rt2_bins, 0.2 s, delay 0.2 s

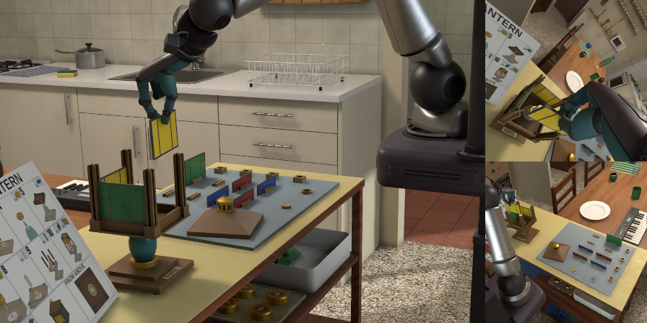R 483 414 1190, 5 -15 -99, 100 8 4, 0, tips 15 38 124, 23 51 126, 6 53 125, -10 42 56, -22 41 51. Base. Camera -282 1546 1460, 45 -86 -26, -89 -46 -3

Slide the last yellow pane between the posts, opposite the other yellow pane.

0 128 128 128 128 128 128 255 128 128 128 128 128 128 128 128 128 128 128 128 128 128 128 128 128 128
